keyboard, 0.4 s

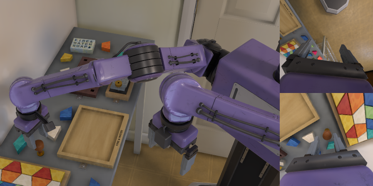R -279 895 665, 0 100 0, -49 0 -87, 44. L 105 694 479, 0 100 0, 68 0 -73, 94. Camera 973, 4 71 70, 100 -5 0

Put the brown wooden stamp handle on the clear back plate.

R> f27 s1
